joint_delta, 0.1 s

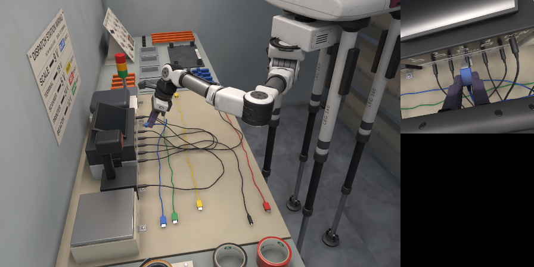R joints -42 93 87 118 -71 -77 -59, 746 -164 965, 43 -16 -89, -34 -94 0, 18. Torso joints 653. Base. Camera 1072 865 1649, -38 -72 -57, -88 48 -2

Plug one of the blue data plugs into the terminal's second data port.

R498499500500500500501482 B500500500
